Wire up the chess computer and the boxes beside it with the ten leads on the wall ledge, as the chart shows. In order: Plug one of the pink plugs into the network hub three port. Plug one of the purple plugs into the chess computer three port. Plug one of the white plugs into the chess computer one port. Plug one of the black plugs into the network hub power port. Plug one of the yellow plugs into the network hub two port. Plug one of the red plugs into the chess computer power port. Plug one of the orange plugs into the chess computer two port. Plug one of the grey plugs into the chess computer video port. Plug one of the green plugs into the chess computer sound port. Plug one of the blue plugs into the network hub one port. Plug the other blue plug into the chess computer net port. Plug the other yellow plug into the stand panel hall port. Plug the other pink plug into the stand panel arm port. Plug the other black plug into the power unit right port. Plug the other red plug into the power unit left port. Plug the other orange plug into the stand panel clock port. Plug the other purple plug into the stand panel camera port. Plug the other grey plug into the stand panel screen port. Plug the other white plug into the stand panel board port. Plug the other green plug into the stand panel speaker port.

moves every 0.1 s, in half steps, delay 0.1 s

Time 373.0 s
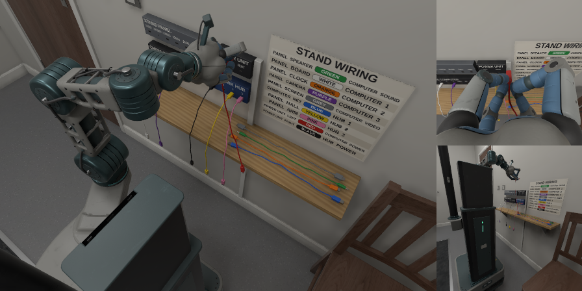C553 R502621417552545573539563433009t500486657i521500625m500514660r486500660e411607375

R383526543497500503500e360506497
R389550551494500502500
R401570562494502502500
R417582572494502505500
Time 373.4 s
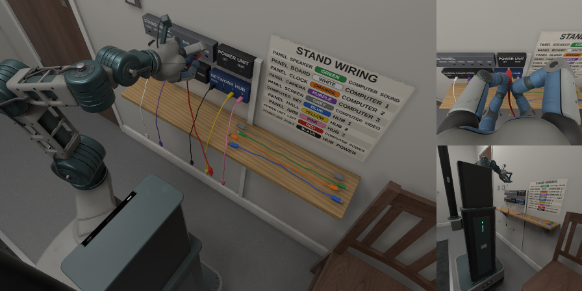C553 R479631429552547572538563432009t500486657i521500625m500514660r486500660e382610374

R431588576494502505500
R444594583494502505500
R448602590493502504500
R464610588493502504500
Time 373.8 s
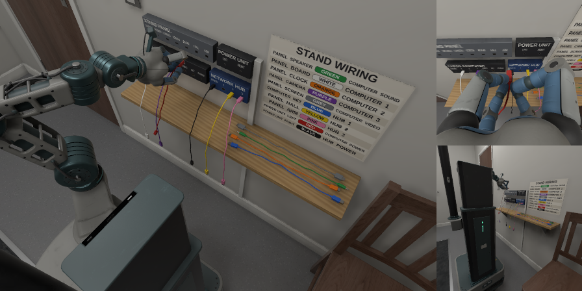C553 R467651447550552570535561429009t500486657i521500625m500514660r486500660e379611356

R489612577493502504500
R513612565493502504500
R525610555493500504500
R531604550494500502500
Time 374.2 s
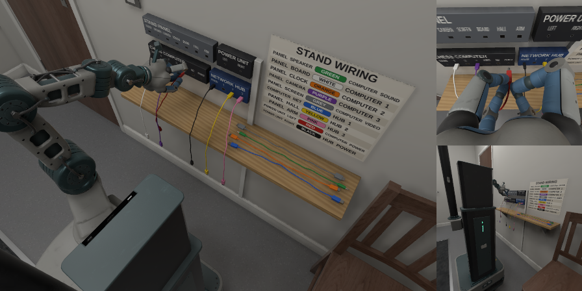C553 R467675461549557566533558425009t500486657i521500625m500514660r486500660e395607367

R535592549497500503500
R533572546497500503500
R530550542
R523528533500500503500
